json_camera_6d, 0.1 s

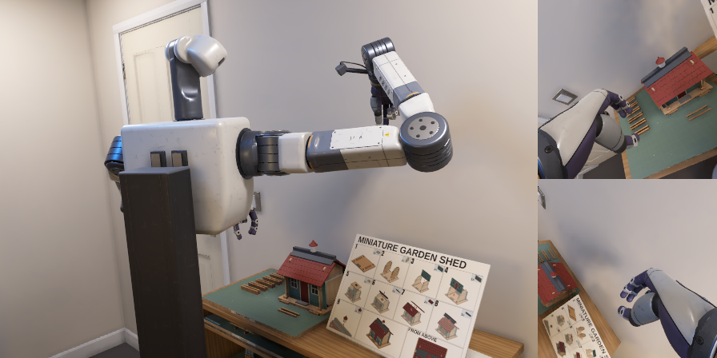R 314 -138 1280, 6 99 15, 38 -16 91, 14, tips 15 32 124, 23 61 126, 6 61 125, -10 40 66, -21 39 59. L -77 180 1522, 10 97 20, -71 21 -67, 40, tips 15 -19 125, 24 -74 125, 6 -75 126, -10 -40 66, -21 -40 59. Base. Camera 668, -7 -99 -15
{"right": {"position": [0.314, -0.138, 1.280], "rotation": [-0.921, -0.004, 0.389, 0.385, -0.164, 0.908], "gripper": 0.014, "thumb": [0.015, 0.032, 0.124], "index": [0.023, 0.061, 0.126], "middle": [0.006, 0.061, 0.125], "ring": [-0.010, 0.040, 0.066], "little": [-0.021, 0.039, 0.059]}, "left": {"position": [-0.077, 0.180, 1.522], "rotation": [0.693, 0.077, -0.717, -0.713, 0.215, -0.667], "gripper": 0.040, "thumb": [0.015, -0.019, 0.125], "index": [0.024, -0.074, 0.125], "middle": [0.006, -0.075, 0.126], "ring": [-0.010, -0.040, 0.066], "little": [-0.021, -0.040, 0.059]}, "base": [0.000, 0.000, 0.000]}

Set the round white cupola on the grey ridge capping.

{"done": true}
